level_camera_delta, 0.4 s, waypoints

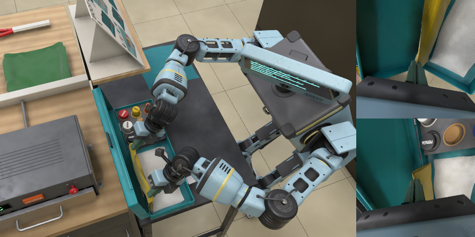R -109 1149 643, -52 83 -21, 77 56 31, 2. L -39 1149 458, -52 83 -21, 77 56 30, 2. Base. Camera 1278, 4 83 56, 100 -5 0

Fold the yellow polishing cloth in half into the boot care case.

R509507503500500500501 L508507504500500500501 B500500500
